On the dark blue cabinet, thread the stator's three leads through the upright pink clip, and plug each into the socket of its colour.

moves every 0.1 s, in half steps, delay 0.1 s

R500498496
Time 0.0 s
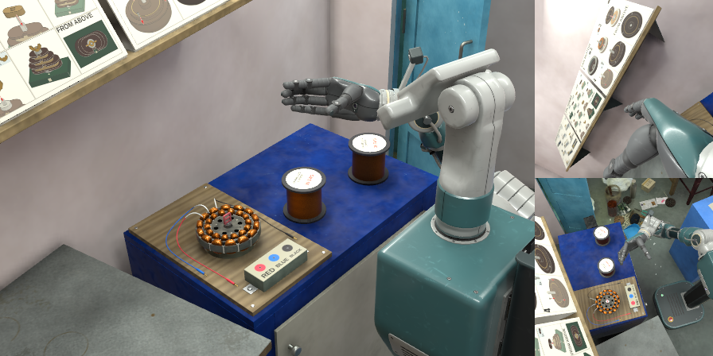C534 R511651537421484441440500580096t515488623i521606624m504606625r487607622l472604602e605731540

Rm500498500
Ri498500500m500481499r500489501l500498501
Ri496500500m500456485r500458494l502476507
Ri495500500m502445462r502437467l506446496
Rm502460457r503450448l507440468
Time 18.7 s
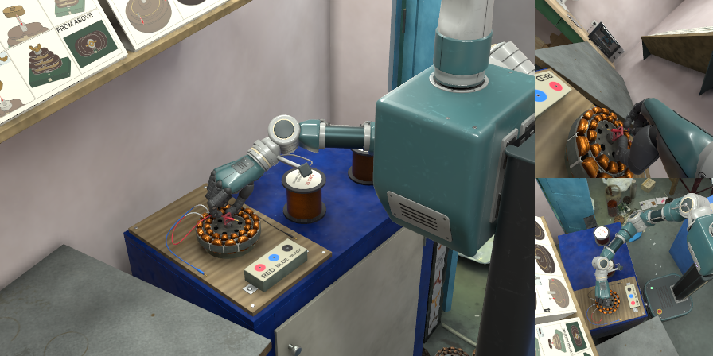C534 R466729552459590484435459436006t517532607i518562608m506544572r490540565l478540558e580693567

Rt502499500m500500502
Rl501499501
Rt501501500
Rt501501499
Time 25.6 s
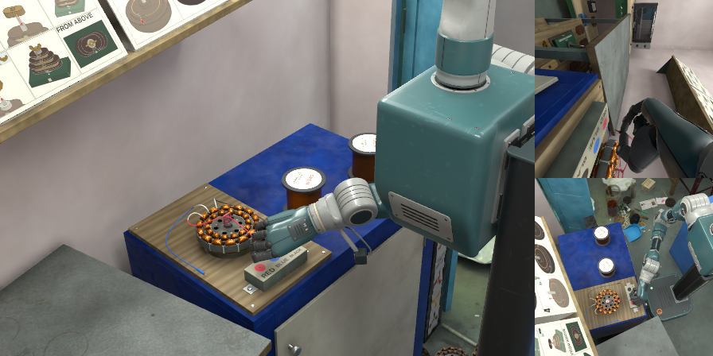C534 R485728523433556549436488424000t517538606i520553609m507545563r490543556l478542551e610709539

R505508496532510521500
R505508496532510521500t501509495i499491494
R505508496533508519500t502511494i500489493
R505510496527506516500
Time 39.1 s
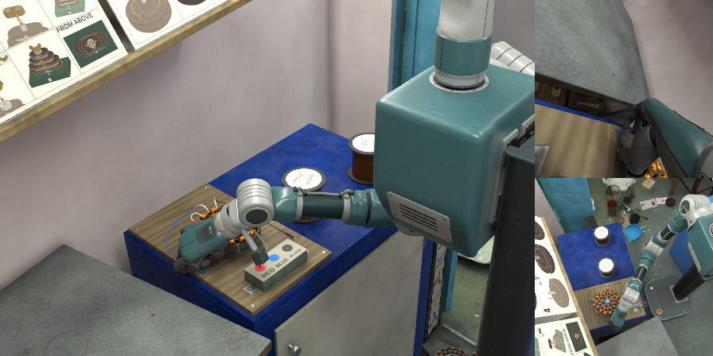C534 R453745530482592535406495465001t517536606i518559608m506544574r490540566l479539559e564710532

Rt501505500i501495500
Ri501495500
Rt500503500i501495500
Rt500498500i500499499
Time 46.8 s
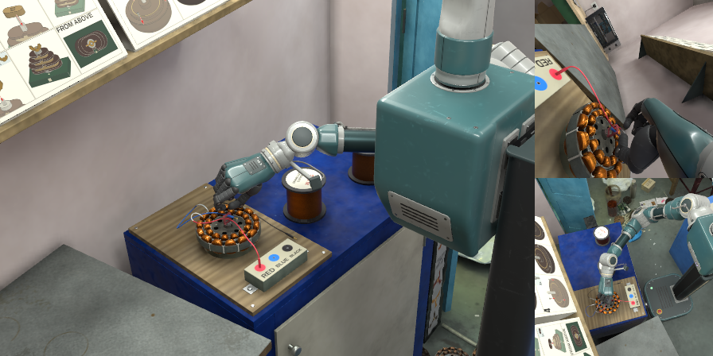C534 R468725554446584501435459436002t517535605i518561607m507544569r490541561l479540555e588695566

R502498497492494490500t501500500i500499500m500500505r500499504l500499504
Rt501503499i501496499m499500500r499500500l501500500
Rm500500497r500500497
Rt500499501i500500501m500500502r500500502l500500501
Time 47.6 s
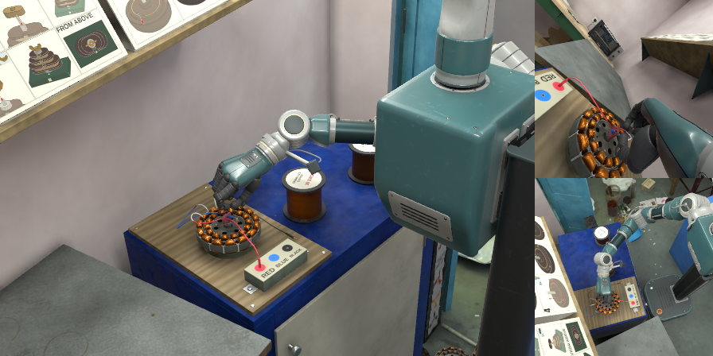C534 R470725553457589487435459435001t518535606i518559608m506543574r490540566l478539559e584692568

R505502491479484476500
R506502494479484476500
R506500494478484478500
R504500493480486479500
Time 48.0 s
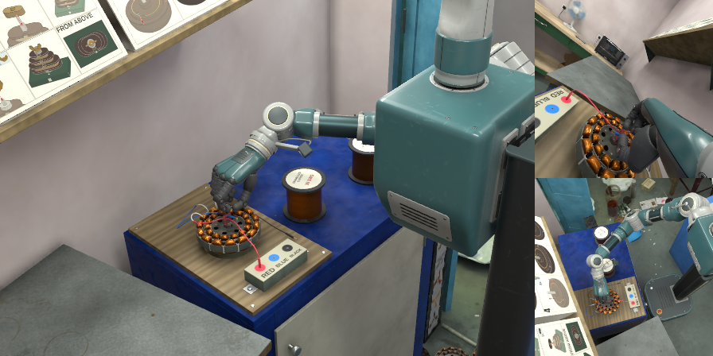C534 R471725552475592469436460434001t518535607i518559608m506543574r490540566l478539559e575689570

R504500493487490483500
hold
hold
hold
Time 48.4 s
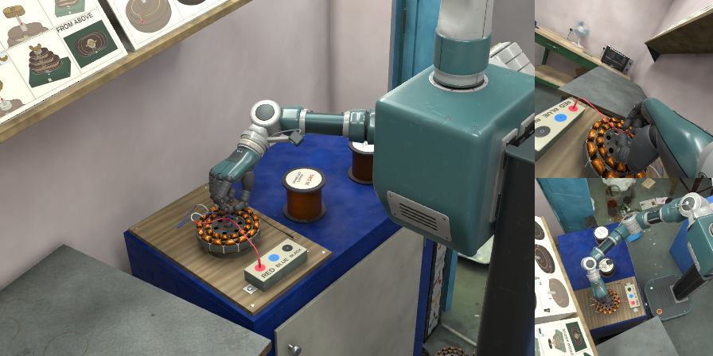C534 R472725551488590458436461434001t518535607i518559608m506543574r490540566l478539559e569687570

hold
hold
R499500497
R499500497
R499500497
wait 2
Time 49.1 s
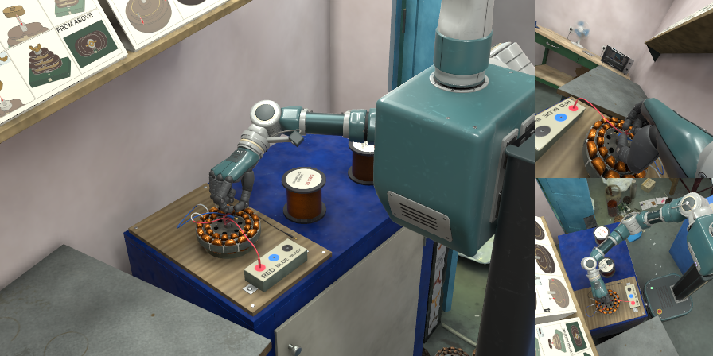C534 R472725551488590458436461434001t518535607i518559608m506543574r490540566l478539559e569687570

R497508498
R495518497
R494520494
R495514492t500502499i500498500
R495506492i500498499
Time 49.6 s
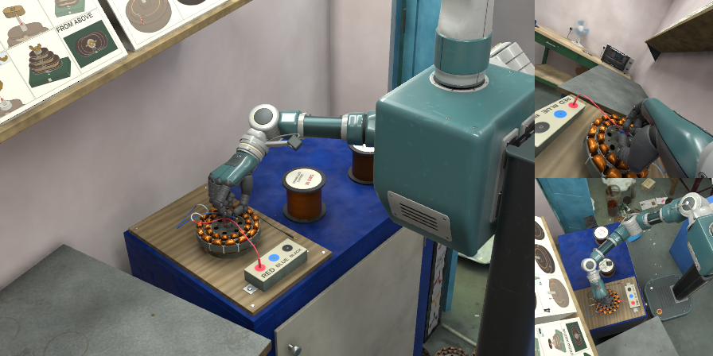C534 R472728551488590458436461434001t518535607i518559608m506543574r490540566l478539559e567688569

Rt501504497i501496498m500500497r500500497l501500498
R498498496t501504498i501496498
Rm500500497r500500497l501500497
Rt499500500i500500501m500500497r500500497
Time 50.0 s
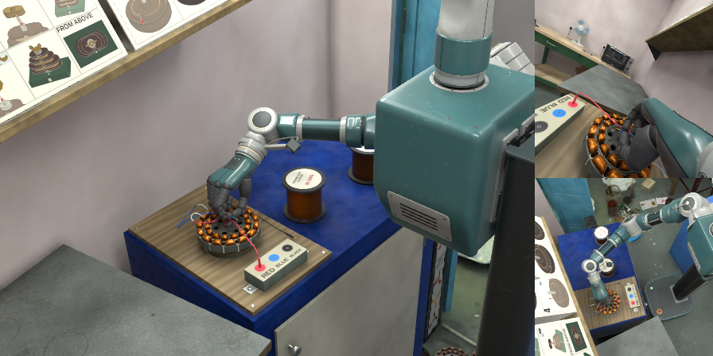C534 R471729550488590458436461434000t518539605i519555606m507543572r490540564l479539558e567689568

Rm500500497r500500497l500500498
Rm500500497l500501498
Rt500501500i500499500r500501498
hold
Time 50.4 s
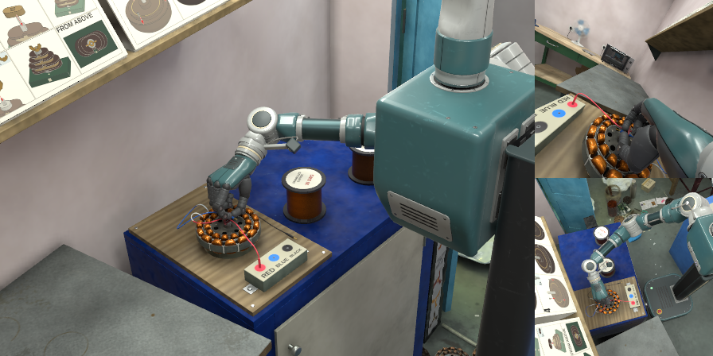C534 R471729550488590458436461434000t518538605i519555607m507544568r490540561l479540555e567688568

Rr500501500
hold
hold
R507498488t500502499i500498499m500500501
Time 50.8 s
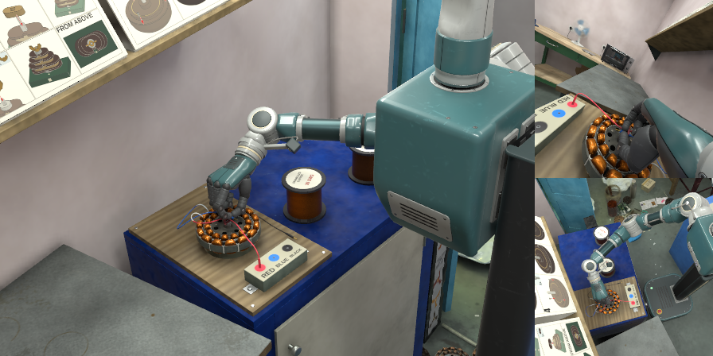C534 R471729550488590458436461434000t518539605i519555607m507543567r490541560l479540554e567688568

R515496479t500505498i500496498m500501499r499500499
R521496473t500506497i501495497m500501498r499501498l500501498
R524496472m500500497r500501497
R527494470501500503500i501494497m500500497l500501498
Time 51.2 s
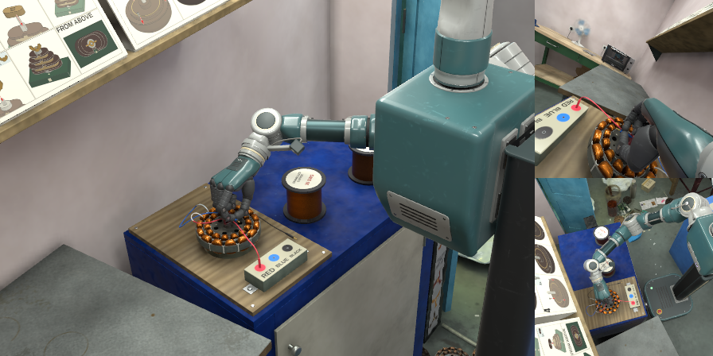C534 R473729547488590458436461434000t518539605i519555607m507544566r490542559l479541554e570690568

R530494469504500505500m500501498r500501498e541504506
R532494466511502509500m500501498l500500499
R534494467516504512500
R534496467519504516500
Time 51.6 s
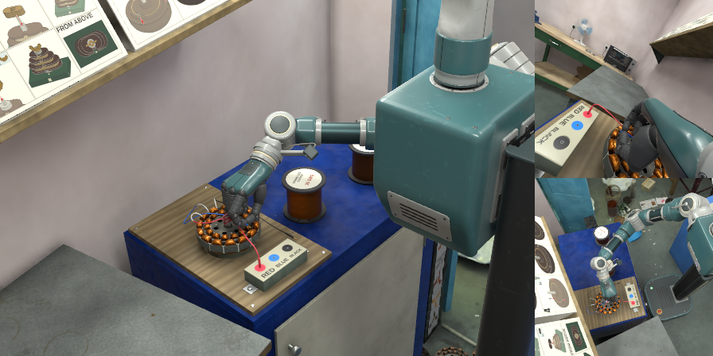C534 R479728541485591462437462433000t518539605i519554607m507545563r490543557l478542552e579691569

R530498469522504518500
R524498475525504520500
R519500479526504523500
R518500478528506524500
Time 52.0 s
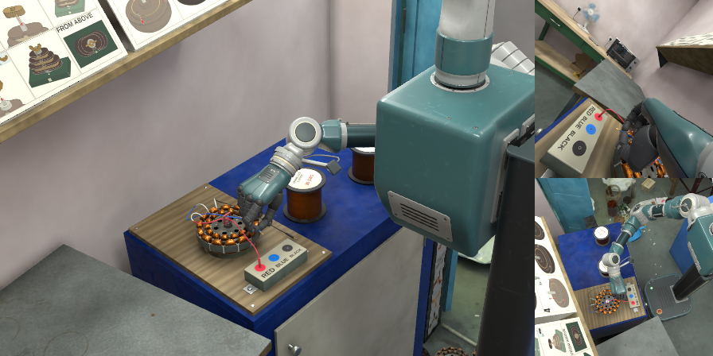C534 R485727536472593478440465428000t518539605i519554607m507545563r490543556l478541551e591692569

R518500478528506524500
R519500479528506524500
R518502481529506522500
R517502480529506522500
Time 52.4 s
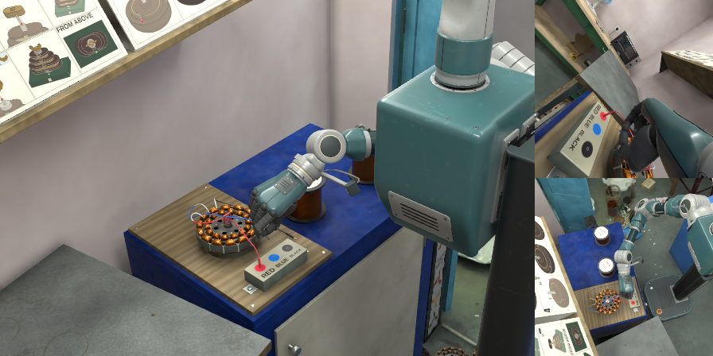C534 R489727532455589498443470424000t518539605i519554607m507545563r490543556l478541551e601693567

R514502480528506524500
R510504483528506524500
R505504487529506522500
R502506489529506522500
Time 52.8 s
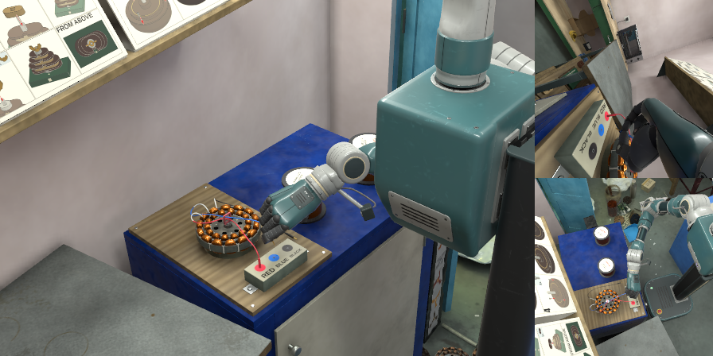C534 R491727530441579518444476421000t518539605i519554607m507545563r490543556l478541551e609696561

R501506491531506523500
R502506492531506523500
R502506492529506522500
R502508489528506524500
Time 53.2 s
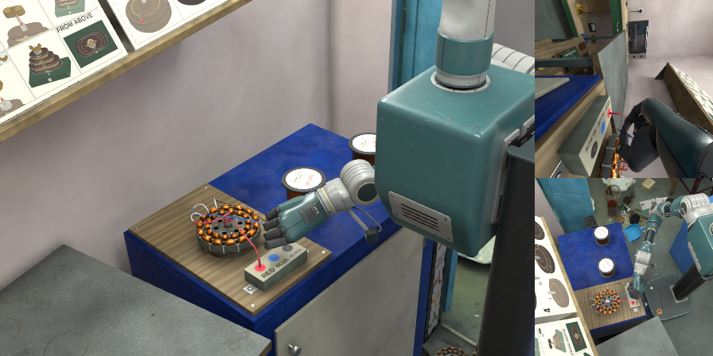C534 R491728529430562536445484418000t518539605i519554607m507545563r490543556l478541551e615701550

R501508491530506525500r500500499
R501508491531506523500t500507497
R502508492529506522500t500506497
R502508492529506522500
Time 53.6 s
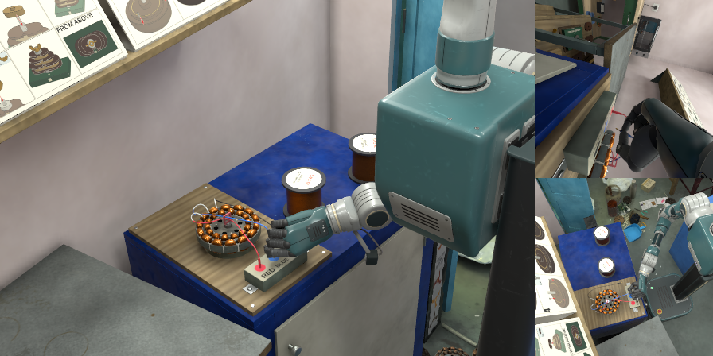C534 R491729528423540549444492418000t518539605i519554607m507545563r490543556l478541551e620706537

R502508492527506521500
R500506493518504513500
R500502496
hold
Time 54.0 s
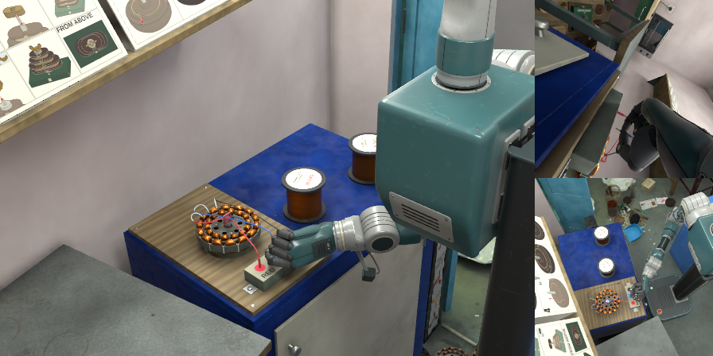C534 R491729527420520557442498419000t518539606i519554607m507545563r490543556l478541551e623708524

hold
hold
hold
R501506498
R504514500
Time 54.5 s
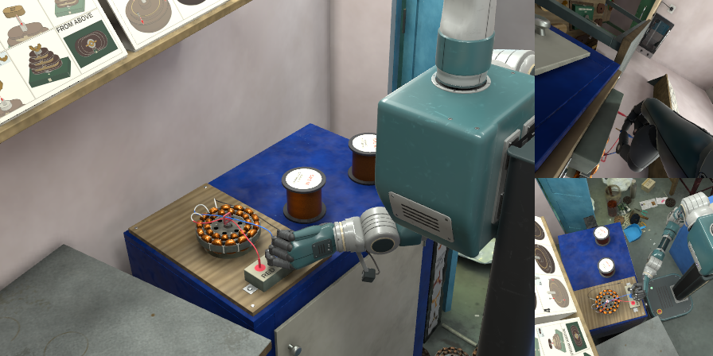C534 R491729527420519557442498419000t518539606i519554607m507545563r490543556l478541551e623708524

R504514500
R500512500
R498510499
R499508497
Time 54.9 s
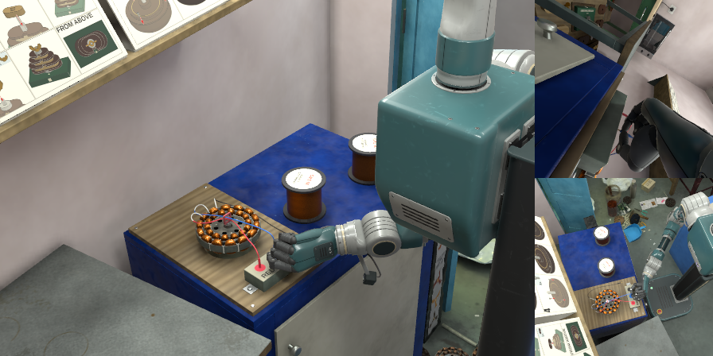C534 R492732527420519557442498419000t518539606i519554607m507545563r490543556l478541551e623708524

hold
R499504497
hold
Rt501507496i501493496
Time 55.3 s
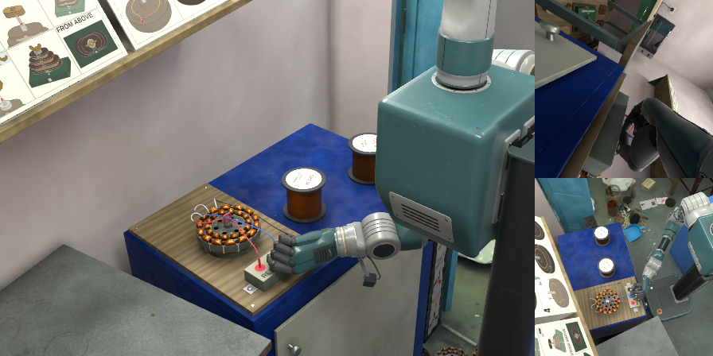C534 R492733527420519557442498419000t518539606i519554607m507545563r490543556l478541551e623708523

Rt502508495i502492495
Rt502511493i503489493
R500502500501500498500t502515491i503486491
R500504500500500496500t502517489i503485489
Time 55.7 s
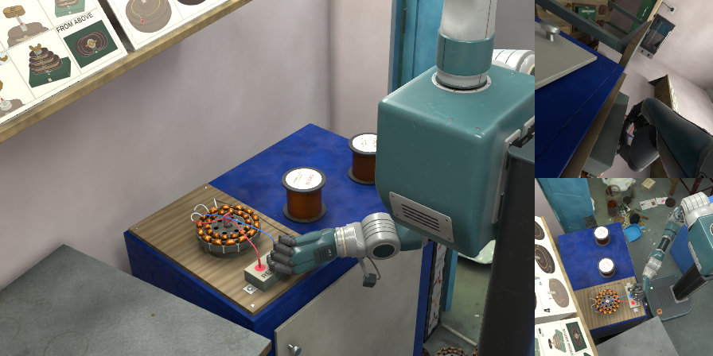C534 R492733527420519557442498419000t518539606i519554607m507545563r490543556l478541551e623708523

R497506501i504484488
R496508500t503517488
R497510498
R498510496
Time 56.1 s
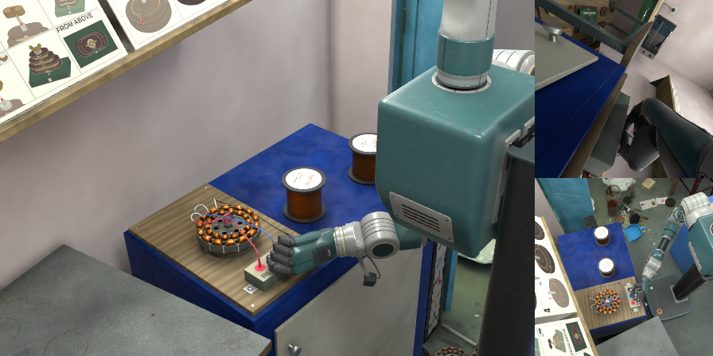C534 R492734527420521557442499419000t517540606i519554607m507545563r490543556l478541551e623708524

R498512496
R499514497
R500514500
R502516501
